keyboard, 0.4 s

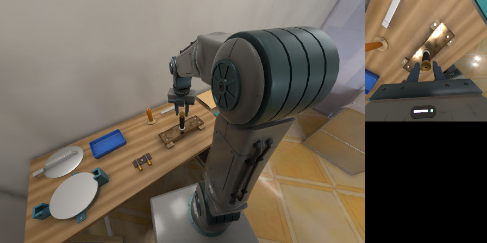R -3 435 452, 0 100 0, 99 0 -14, 33. Camera 580, 0 74 67, 100 0 0

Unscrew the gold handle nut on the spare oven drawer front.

> e36 z6
